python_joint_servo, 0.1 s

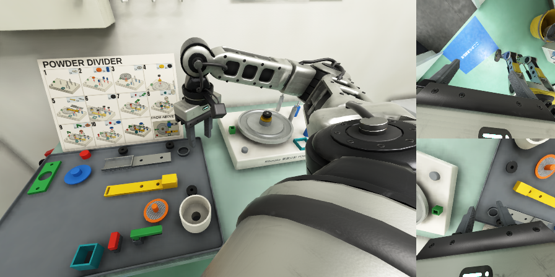R joints 66 72 -57 125 -90 103 54, 345 -297 117, 0 0 -100, 6 100 0, 48. L joints 73 117 -53 128 -71 101 -165, 215 440 197, 0 0 -100, 0 -100 0, 110. Torso joints 441. Base. Head -47 42. Camera 97 -61 421, 51 -55 -67, -73 -68 0
right.servo_j([1.157, 1.260, -0.987, 2.178, -1.564, 1.798, 0.942])
right.gripper.move(0.048)
left.servo_j([1.266, 2.039, -0.931, 2.227, -1.236, 1.771, -2.876])
left.gripper.move(0.110)
torso.move(0.441)
base.move(0.000, 0.000, 0.000)
head.move(-0.823, 0.732)

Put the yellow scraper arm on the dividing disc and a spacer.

right.servo_j([1.157, 1.168, -0.997, 2.171, -1.595, 1.819, 0.856])
